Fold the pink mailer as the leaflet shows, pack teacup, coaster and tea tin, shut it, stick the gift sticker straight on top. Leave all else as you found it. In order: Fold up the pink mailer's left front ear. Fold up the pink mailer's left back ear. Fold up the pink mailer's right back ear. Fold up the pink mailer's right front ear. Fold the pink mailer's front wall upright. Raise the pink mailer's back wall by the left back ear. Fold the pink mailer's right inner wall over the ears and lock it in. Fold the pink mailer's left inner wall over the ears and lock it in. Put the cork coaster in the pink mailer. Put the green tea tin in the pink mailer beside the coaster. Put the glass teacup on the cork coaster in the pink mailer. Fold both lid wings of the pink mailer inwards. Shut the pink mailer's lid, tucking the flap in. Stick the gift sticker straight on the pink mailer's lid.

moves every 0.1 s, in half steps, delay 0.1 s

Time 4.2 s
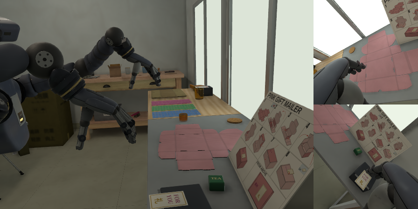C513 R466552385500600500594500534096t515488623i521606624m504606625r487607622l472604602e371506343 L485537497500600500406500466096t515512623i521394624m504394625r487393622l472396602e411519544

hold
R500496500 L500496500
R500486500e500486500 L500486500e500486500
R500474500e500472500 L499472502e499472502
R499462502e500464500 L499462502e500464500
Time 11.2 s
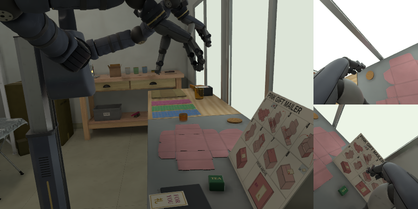C513 R512516423500600500598500521096t515488623i521606624m504606625r487607622l472604602e412469393 L546500531500600500402500479096t515512623i521394624m504394625r487393622l472396602e479482587

B501501456
R500500503 L499500504 B501501464
R502500504 B501501473
B501501481
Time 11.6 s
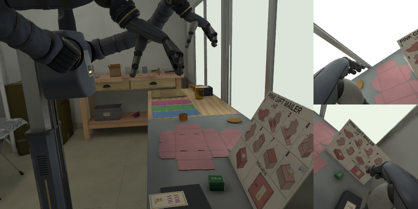C513 R497516407500600500600500508096t515488623i521606624m504606625r487607622l472604602e394469392 L546500510500600500400500493096t515512623i521394624m504394625r487393622l472396602e487483575

L502500504 B501501490
R503498503
hold
hold
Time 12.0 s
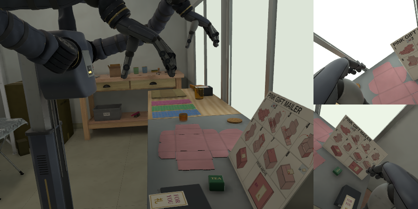C513 R493515404500600500600500504096t515488623i521606624m504606625r487607622l472604602e390469392 L546500504500600500400500496096t515512623i521394624m504394625r487393622l472396602e489483572

hold
hold
B500500500
Li499500500m500505500r500501500
Li497500500m500529496r500518501l500505503
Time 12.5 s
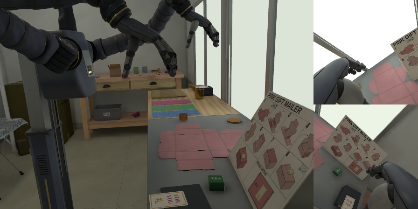C513 R493515404500600500600500504096t515488623i521606624m504606625r487607622l472604602e390469392 L546500505500600500400500496096t515512623i521394624m504394625r487393622l472396602e490483572

Li496500500m501553477r501548490l503533506
Li496500500m502551460r502562461l507560489
Li497500500m502529456r502542450l507556459
Lm501510473r501516460l502527455
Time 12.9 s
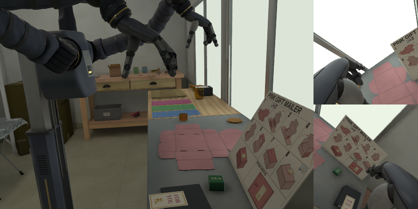C513 R493515404500600500600500504096t515488623i521606624m504606625r487607622l472604602e390469392 L546500505500600500400500496076t515512623i517395624m505447602r488445608l476433607e490483572

Lr501502482l501505474
Lm500501497l500499493
Lr500500498l501500498
Ri499500500m500495500r500499500 Lr500500498l501500498
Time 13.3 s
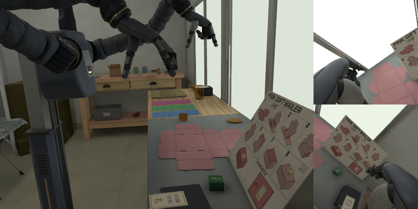C513 R493515404500600500600500504096t515488623i521606624m504606625r487607622l472604602e390469392 L546500505500600500400500496071t515512623i515396624m506457575r490460568l478462563e490483572

Ri497500500m500471496r500482501l500495503 Ll501500498
Ri495500500m501447477r501452490l503467506 Ll500500498
Rm502449460r502438461l507440489 Lr500499500
Ri497500500m502471456r502458450l507444459
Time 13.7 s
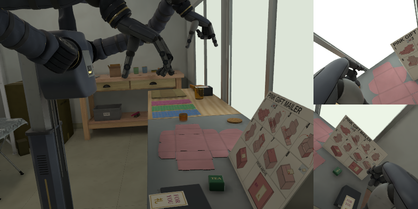C513 R493515404500600500600500504080t515488623i517605624m505562611r488569617l474581609e390469392 L546500505500600500400500496071t515512623i515396624m506457574r490460566l479462561e490483572

Rm501490473r501485463l502473455 Ll500499499
Rr501499482l501496474
Rm500499497l500501493
R502502504500498500500r500500495l501500498 L500502503500502500500t500498501i500501500
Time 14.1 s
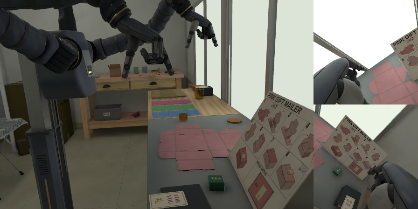C513 R493515404500600500600500504072t515488623i515605624m506543575r490540569l478539564e390469392 L546500505500600500400500496071t515512623i515396624m506457574r490460566l478461560e490483572

R514524530500486500500r500500498 L497522516500512500500t500495501i500505501m500500499r500500499
R529550561500470500500t500501500l501500498 L494546532498522499500t500498501i500501501m500499500
R539562578500464500500l500500498 L496558541498528499500t500498501
R541564579500462500500i500499500 L498560543498530499500t500497500i500498499
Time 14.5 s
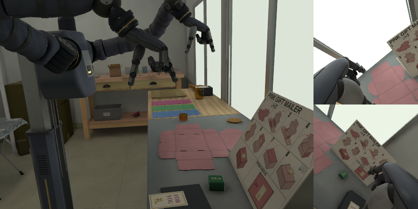C513 R497523413500600500598500519071t515489623i515605624m506543574r490540567l479539562e395472389 L545506509501600500400501508065t515509624i515401626m506456574r490460566l478461560e491487579

R538564576500462500500 L495558540497530500500t500494501i500504501m500500499
R536564575500462500500t500501501i500499501l500500499 L492556538498528499500t500498500i500503500m500501500
R536562575500464500500 L493556536498528499500t500497501i500505501
R538562576501464498500t500502501 L495556537500528500500t500498500i500501500e485542558
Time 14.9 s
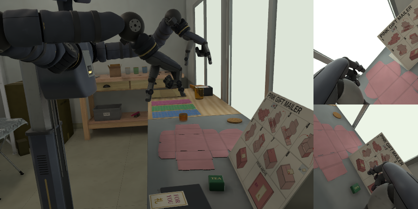C513 R506537430499600500589501547070t515489623i515605624m506543574r490540567l479539560e412487383 L543519518502600498405502530060t515505625i516403626m506457574r490460566l478461560e490499594

R538564576501462498500t500501500 L495558540500528500500t500495501i500504501m500500499e481536560
R536564578500462500500 L494558542497530500500t500500499i500500499m500499500e478542557
R536562578498464499500 L495556540497530500500t500499500i500502500e475544555
R538560579498464499500t500501500i500501499 L495556540498528499500t500489501i500511501m500500498r500500498l500500498
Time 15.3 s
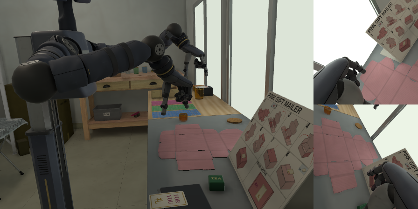C513 R514551447499600500572500570067t515490624i515602625m506543574r490540567l479539560e431515385 L542532526502600497414503551055t516502625i516406626m506456574r490460566l478461560e486509607

R536562578500462500500t500501501 L493558539498528499500t499497500i499502500m500501500r500500501l501500500
R538564576501462498500i500501500 L493556539498530499500t500494500i500505500m500500499r500500499l501500499
R536564575501464498500 L493556539498530499500t500505499i500495499m500500501r500500501l500500501
R536562575500464500500 L493558539498528499500t500502500i500498500
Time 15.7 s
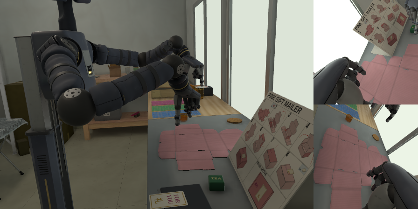C513 R522566464500600500549500587066t515491624i515600625m506543574r490540567l479539560e448534396 L541545535502600496427504569046t515495625i515412626m506457573r490460565l479461559e480517617

R538562576500462500500 L495558540498528499500t500491500i500509500m500500499r500500499l500500499
R538562576501462498500t500501500 L495558540498530499500t500498499i500502498m500500501r500500501l501500500
R536562575501464498500i500499500 L493558539498530499500t500500498i500500496m500500501r500500501
R536562575498464499500 L493556539500528500500t500501494i500499492l500500501
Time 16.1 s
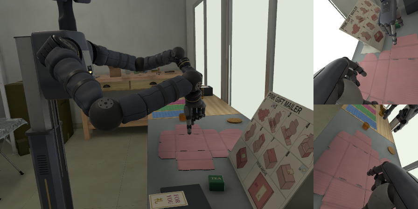C513 R530580481499600500521500598066t515492624i515602625m506543574r490540567l479539560e462544412 L539558544502600494445506583042t515493625i515415625m506457574r490460566l479461559e473524624

R531566568498466499500 L495556537500528500500t500498492i500502492
R528570557501472498500 L495558540498530499500t500497493i500503492
R517576535501484498500 L493558539498530499500t500496492i500503494
R507578514498494499500 L495556537498530499500t500493498i500506499m500500499r500500499l500500499
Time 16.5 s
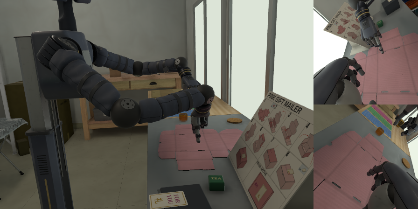C513 R537595496499600500498500600065t515492624i515601625m506543574r490540567l479539560e473548430 L538571552501600493464507593039t516491616i515417615m506456574r490460566l479461560e469530626

R500560500 L493556536500530497500t500498497i500502497m500500499r499500500l501500500
R500534497501500498500 L493556536500528497500t500498499i500502499r500500499
R498520499 L493556539498528499500t500493498i501507498m500500498r500500498l500500499e498512493
R500518500 L495554537498528499500t500497494i500502496m500500501r500500501l500500501
